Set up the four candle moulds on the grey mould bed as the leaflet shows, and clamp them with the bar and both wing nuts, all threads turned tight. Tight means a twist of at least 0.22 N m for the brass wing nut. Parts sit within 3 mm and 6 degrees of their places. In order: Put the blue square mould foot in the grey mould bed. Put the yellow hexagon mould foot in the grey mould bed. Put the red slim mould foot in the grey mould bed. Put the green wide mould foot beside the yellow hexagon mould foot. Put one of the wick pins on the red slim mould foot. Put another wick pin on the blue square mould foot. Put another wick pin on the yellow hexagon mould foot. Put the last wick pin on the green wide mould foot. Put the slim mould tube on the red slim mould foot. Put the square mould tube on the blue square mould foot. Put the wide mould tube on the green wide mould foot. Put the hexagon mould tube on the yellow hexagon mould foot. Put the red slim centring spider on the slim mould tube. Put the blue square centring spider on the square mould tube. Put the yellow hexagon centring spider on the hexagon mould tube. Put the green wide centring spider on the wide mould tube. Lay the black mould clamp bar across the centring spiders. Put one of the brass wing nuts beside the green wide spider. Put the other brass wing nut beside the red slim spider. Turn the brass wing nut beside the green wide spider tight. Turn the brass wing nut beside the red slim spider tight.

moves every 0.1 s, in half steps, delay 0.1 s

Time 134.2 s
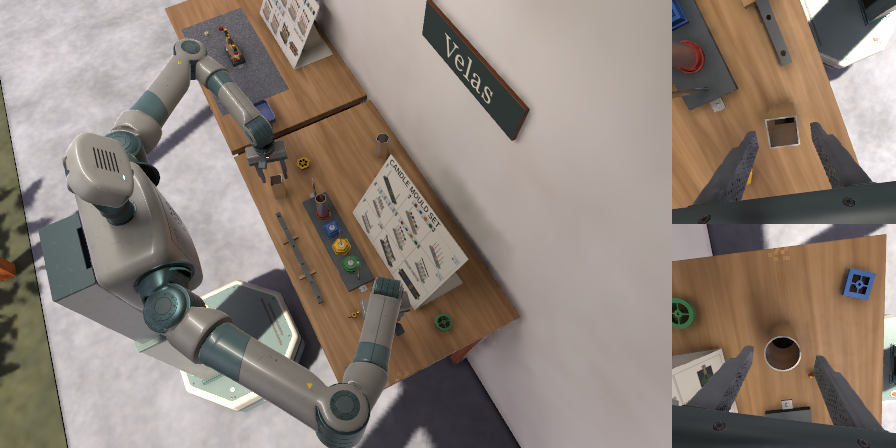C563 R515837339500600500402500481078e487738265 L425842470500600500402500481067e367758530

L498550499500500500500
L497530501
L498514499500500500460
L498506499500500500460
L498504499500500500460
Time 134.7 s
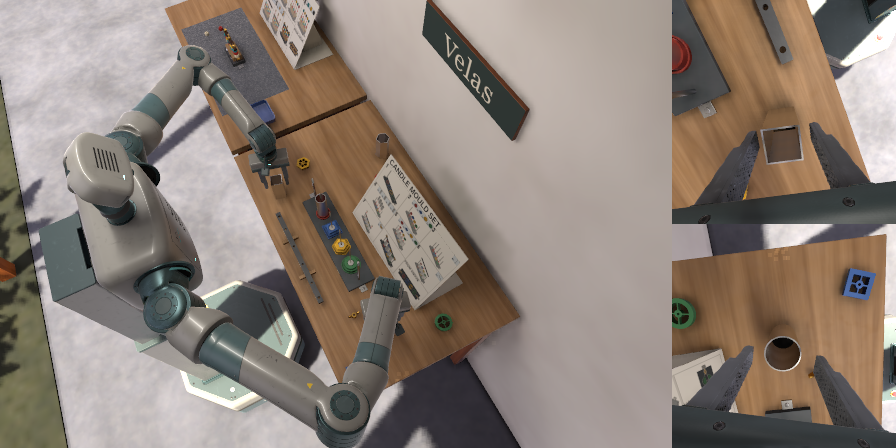C563 R515837339500600500402500481078e487738265 L425850470500600500402500481050e368761529

L498504499500500500490
L498504499500500500490
L498504499500500500490
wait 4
L500488496
L500468489501498498500
L511446470501496498500
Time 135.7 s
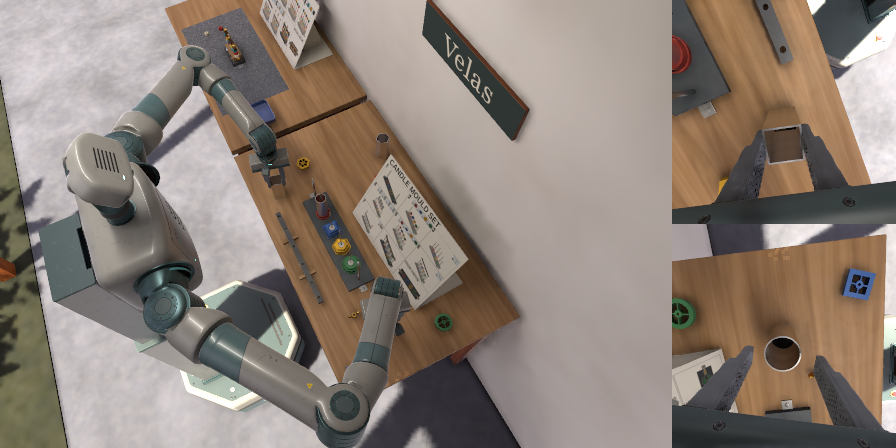C563 R515837339500600500402500481078e487738265 L425849470500600500402499481041e368760529

L518434447500494500500
L535430424500492500500e588470477
L545430411499490502500e606472467
L556430405500488500500e620470454
L565430406500488500500
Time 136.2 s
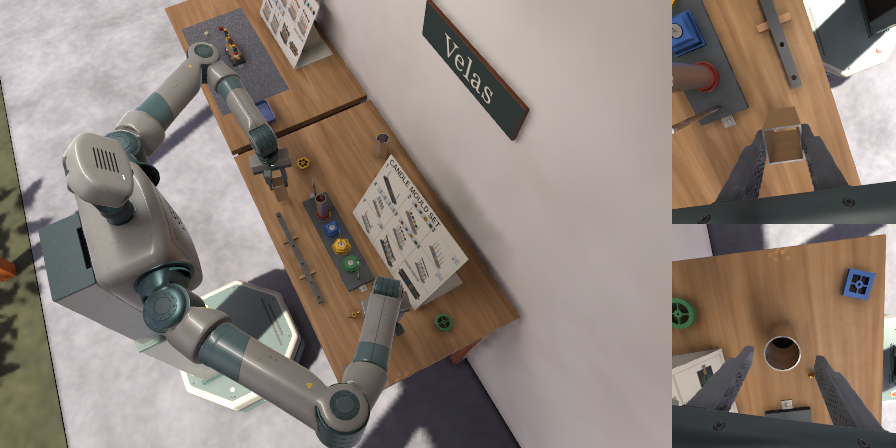C563 R515837339500600500402500481078e487738265 L430836458500600500403500476041e381756526

L570430413500488500500
L579428418498488499500
L586430428498486499500
L593430436498486499500
L598432444500486500500
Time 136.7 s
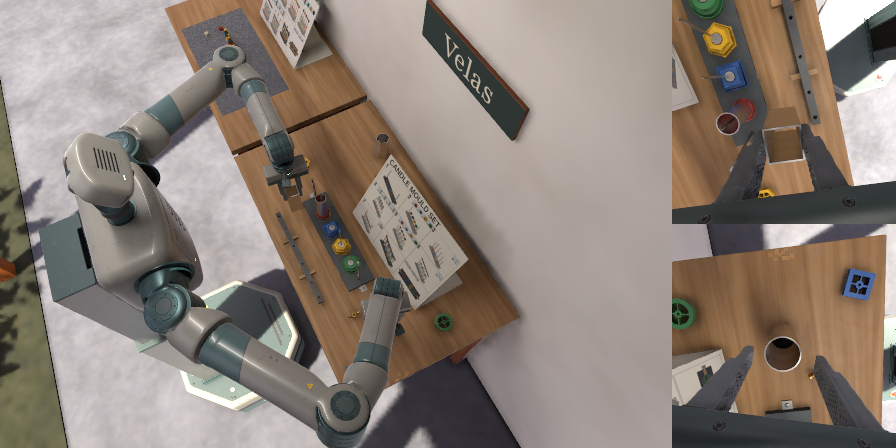C563 R516837339500600500402500481078e487738265 L447821440500600500406500467041e405749514

L601438452500488500500
L601456463501488498500
L593482472499490497500
L571516483499492497500
R497500501 L547546492e522520475
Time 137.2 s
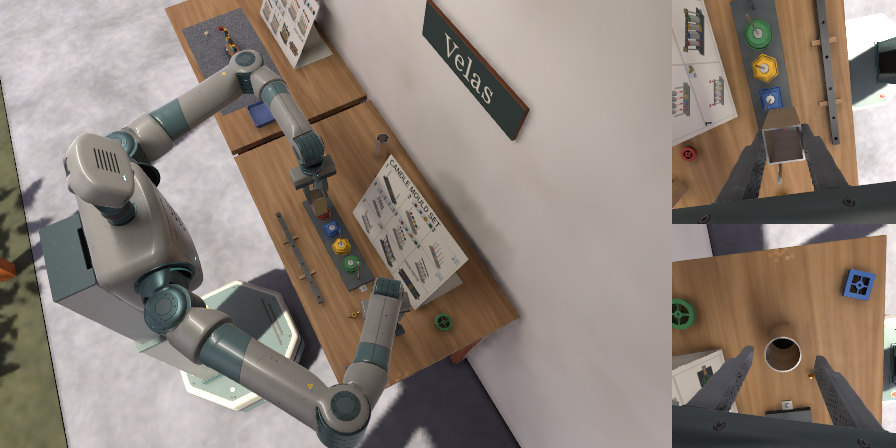C563 R516837339500600500402500481078e487738265 L470809429499600499409499458041e422743498

L522580499
L508602501
L500612500
L497606501
L497582501
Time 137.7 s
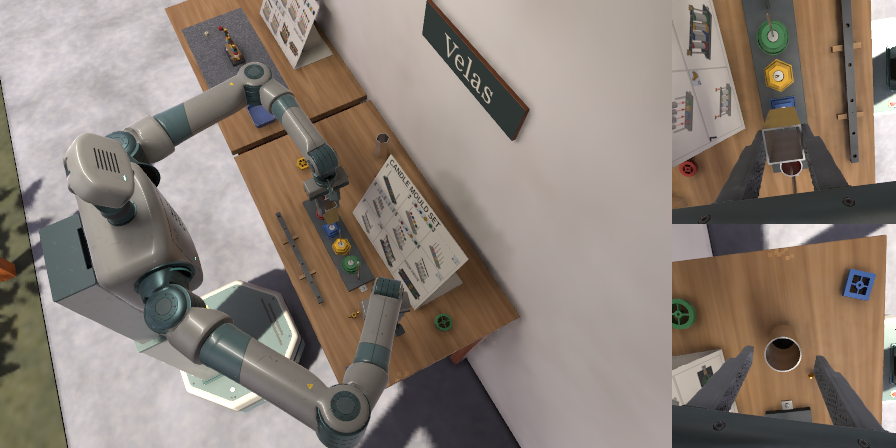C563 R516837339500600500402500481078e487738265 L475828428499600499410499457041e423755496

L497558501
L498532499
hold
hold
hold
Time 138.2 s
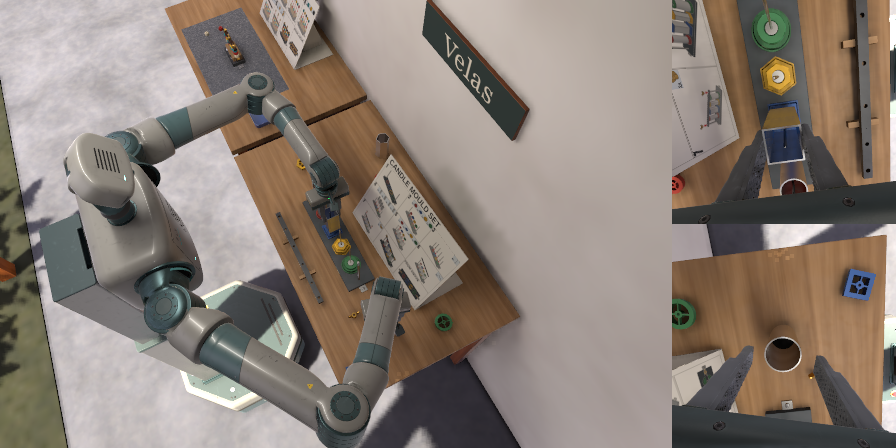C563 R516837339500600500402500481078e487738265 L475837428500600499410500457041e423760495

L494506504
L491512505500498500500
L491520505
L492522503
L495522502
L497518501
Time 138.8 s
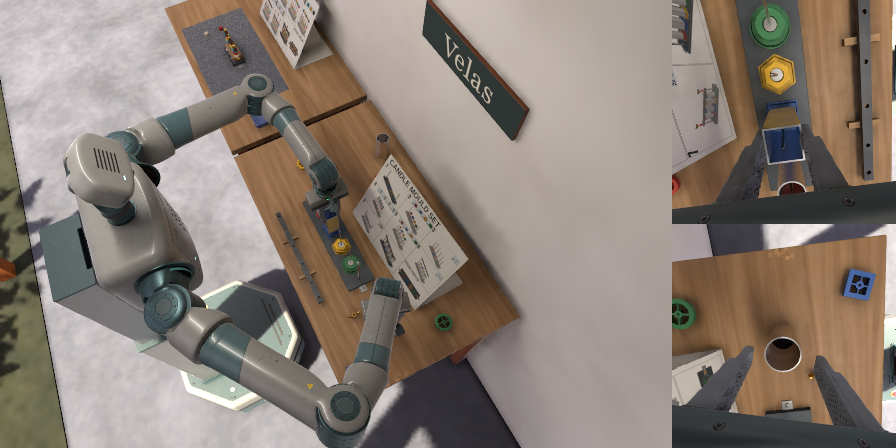C563 R516837339500600500402500481078e487738265 L475840429500600499410499456041e422761495

L497516501
L498514499
hold
hold
L497502501
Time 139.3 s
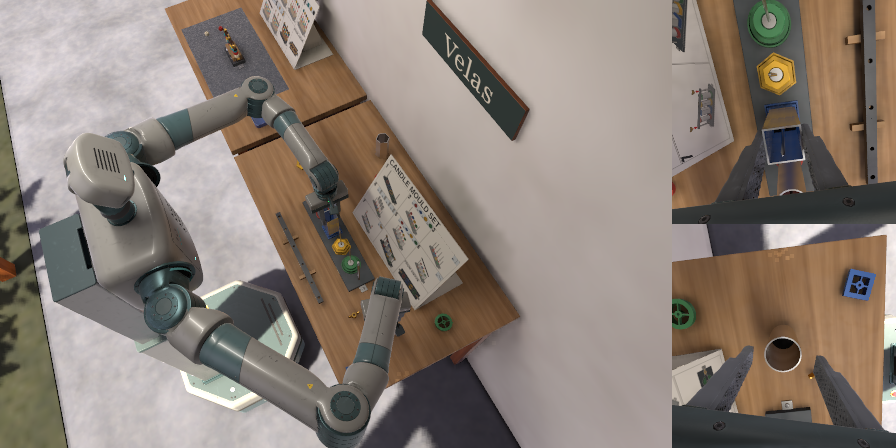C563 R516837339500600500402500481078e487738265 L475843429500600499410499456041e422763495

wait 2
R499508502 L497502501500500500515
R498516504 L497500501
R498522504 L497486501
R498526504 L497466503e506470502
R497540501 L493444506
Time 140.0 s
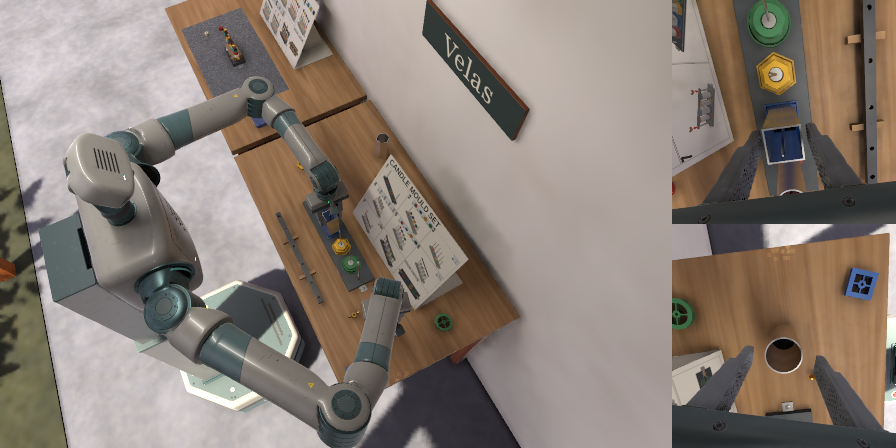C563 R516840339500600500402500481078e488739266 L475842429499600499410499456056e422762495

R497554501 L487430514500500500504
R497556501 L477432534
R497546501 L465442557
R497528501 L450452581500500500500
R497514501501500498460e504498506 L438458598
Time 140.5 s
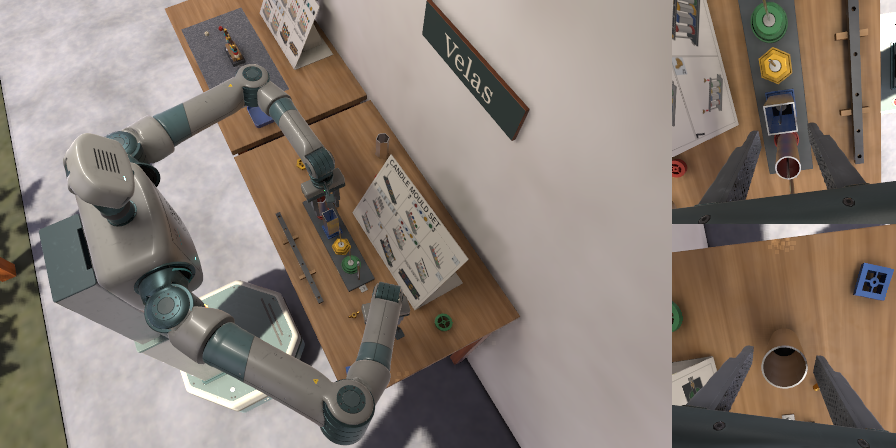C563 R516849339499600500402499481078e489743268 L472830434500600500410499456060e419754501

R497504501501500498460e504494506 L433462606
R497502501500500500460e502496505 L429464609e404468576
R497500501500500500460 L431470610
R498502499500500500490 L430476611502500501500
R497502501500498500490 L428486611
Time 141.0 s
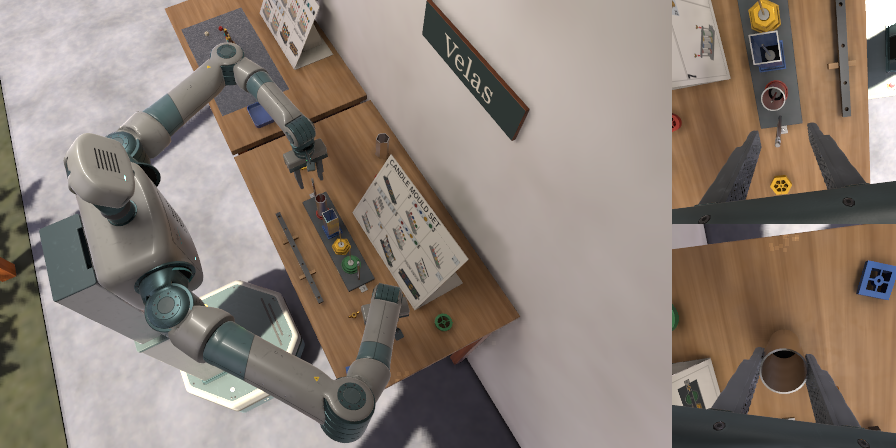C563 R516851339500600500402500481051e489743269 L458821456500600499410500456060e399748518

R497500501500500500490 L431486610
L437488601
L445490587
L456492566
L469496546
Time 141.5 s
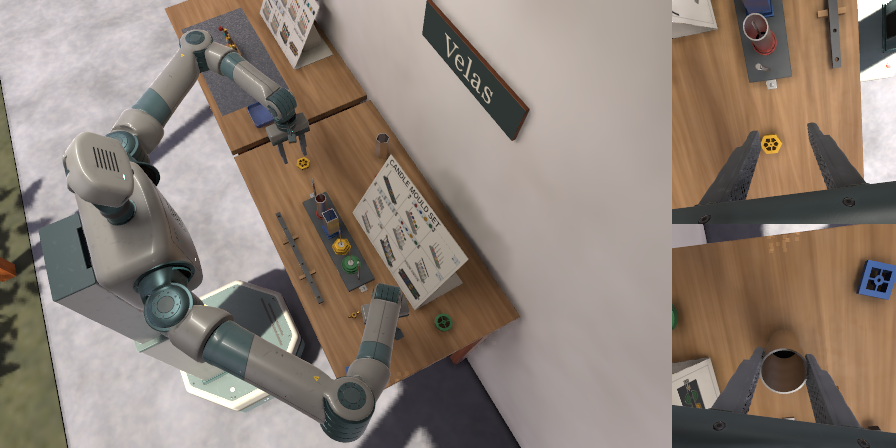C563 R516851339500600500402500481051e489744269 L444818479500600500410500456060e376746529

L483498525
hold
hold
hold
R497484501
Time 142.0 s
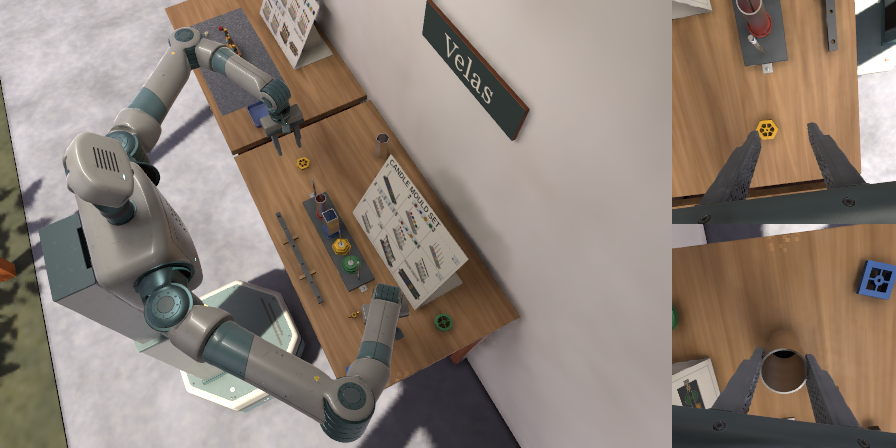C563 R516851339500600500402500481051e490744269 L441817485500600500410500456060e369745531

R495464507500498500500
R489438521500496500500
R480420537500494500500
R472408555500492500500e512456527 L497502501
R467400571500490500500e518450538 Le504492500
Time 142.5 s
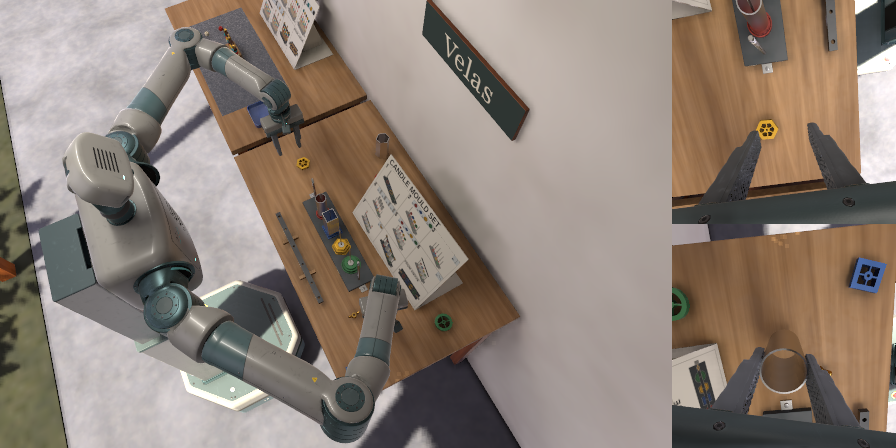C563 R514840344500600500402500479051e489740269 L441817485500600500410500456060e369745531

R462398577500490500500e521448548
R463396582500490500500e522448555
R461400579500488500500e520448559
R461402581499488502500e520446565
R460408583499488502500e518444569
